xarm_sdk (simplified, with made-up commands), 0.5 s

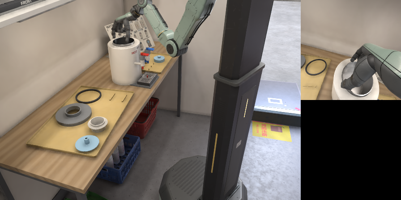R 670 62 1119, -2 34 -94, 97 24 6, 56, tips 20 0 148, 20 98 150, 8 52 90, -13 48 80. Base. Camera -609 1018 1683, 61 -57 -55, -70 -71 -4
arm.set_servo_cartesian([669.6, 61.7, 1118.6, 176.1, -19.5, 105.1])
arm.set_gripper_position(413)
arm.move_thumb(19.5, 0.3, 148.5)
arm.move_index(19.9, 98.5, 149.8)
arm.move_middle(8.1, 52.2, 89.8)
arm.move_ring(-13.4, 48.2, 79.6)
base.move(0.0, 0.0, 0.0)

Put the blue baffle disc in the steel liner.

arm.set_servo_cartesian([596.3, 179.6, 1105.6, 176.2, -17.5, 105.3])
arm.set_gripper_position(219)
arm.move_thumb(19.5, 20.9, 148.6)
arm.move_index(19.6, 84.5, 150.0)
arm.move_middle(8.0, 52.2, 89.9)
arm.move_ring(-13.4, 48.5, 79.6)
